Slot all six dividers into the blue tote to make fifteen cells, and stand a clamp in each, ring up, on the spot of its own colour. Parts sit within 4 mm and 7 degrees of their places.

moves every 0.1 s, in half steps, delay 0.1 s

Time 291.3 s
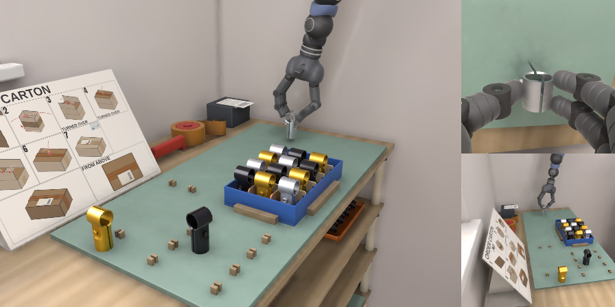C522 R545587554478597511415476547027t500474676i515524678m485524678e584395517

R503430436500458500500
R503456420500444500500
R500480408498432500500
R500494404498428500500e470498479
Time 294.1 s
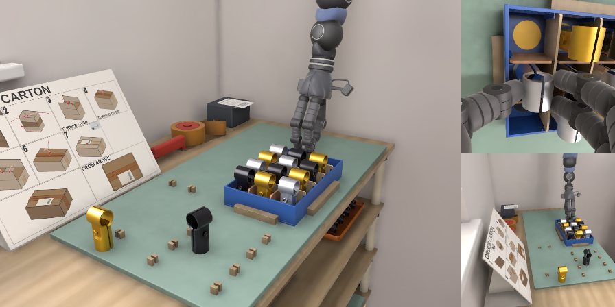C522 R546593495485597479447474419027t500475676i515524678m485524678e564400506

R504498500t500499500i500501500m500501500
Rt500498500i500502500m500502500
R502498500t500497500i500503500m500503500
Rt500498500
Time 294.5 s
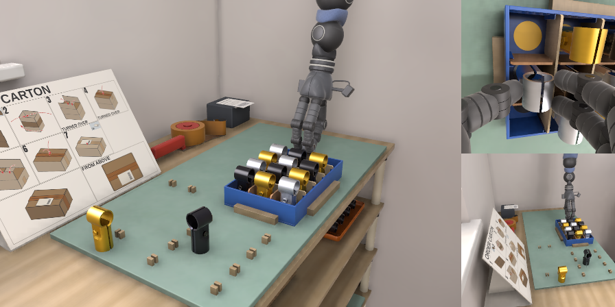C522 R546593495485597479447474419032t500472676i515527678m485526679e564400506

Rt500499500
Rm500501500
hold
Rm500501499
hold
hold
Rt500499500
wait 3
R504498500
hold
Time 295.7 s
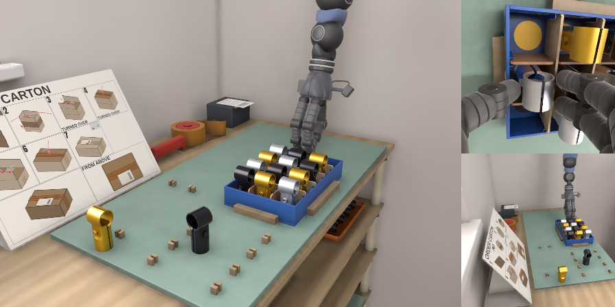C522 R546594495485597479447474419036t500470677i515528678m485529678e564400506

hold
hold
R497474494500498500500
R489450485500492500500t500497500i500503500m500503500
R473438466500482500500
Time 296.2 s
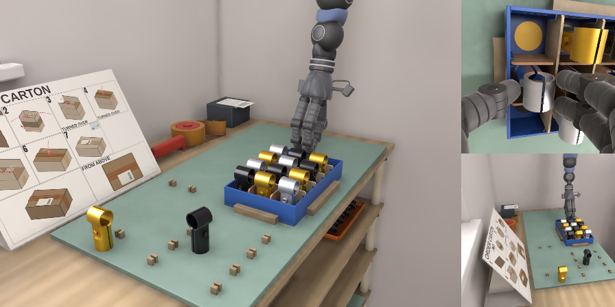C522 R545591495485597479448474418036t500470677i515528678m485529678e566395504

R457444442500474500500i500503500
R440456425500464500500
R427470414500456500500
R421484407500454498500
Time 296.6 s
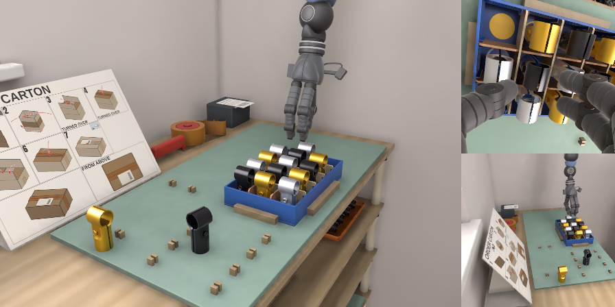C522 R536580482489597477467475409042t500467677i515531678m485531678e565388497

R424492405500454498500e452518468
R426496406500454500500e449526468
R426500406500454500500e448532472
R426504406500454500500e446540473
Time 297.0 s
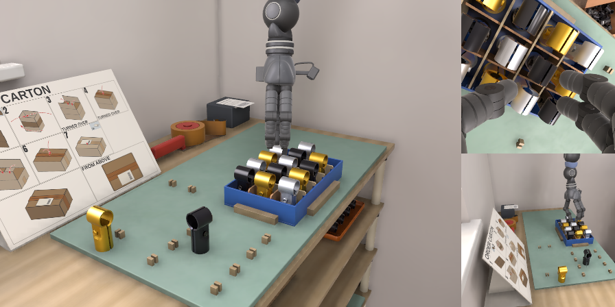C522 R519579463499597475499475403042t500467677i515531678m485532678e556391490

R425506408500454500500e442546471
R425506408500454500500e441548467
R425508408500454500500e439554465
R425508408500454500500e439558463
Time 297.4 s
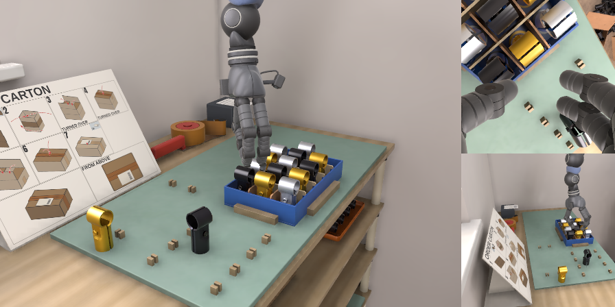C522 R503581443508597477531476408042t500467677i515531678m485532678e544399482

R427508408500454500500e449578490
R431508410500456502500e458604519
R437508416500460502500e461620529
R451506438500470502500e463594507
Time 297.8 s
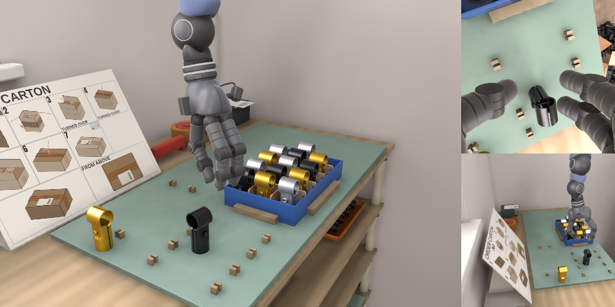C522 R488584424515597481560476423042t500467677i515531678m485532678e535417483

R467504459500480500500
R484502477500488500500
R495500488
R502498496500498502500
